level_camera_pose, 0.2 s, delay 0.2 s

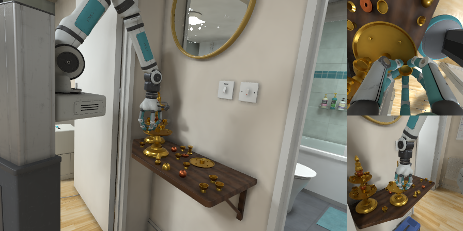R -104 235 1012, -1 100 4, -100 -1 -6, 27, tips 0 -21 147, 20 -6 146, 13 18 147, -12 18 146, -19 -7 146. Base. Camera 384, 1 16 99, 100 -9 0
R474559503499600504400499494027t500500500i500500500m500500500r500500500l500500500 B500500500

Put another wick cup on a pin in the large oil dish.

R474559503498600504400499494037t500494500i506498500m504505500r497505501l494498500
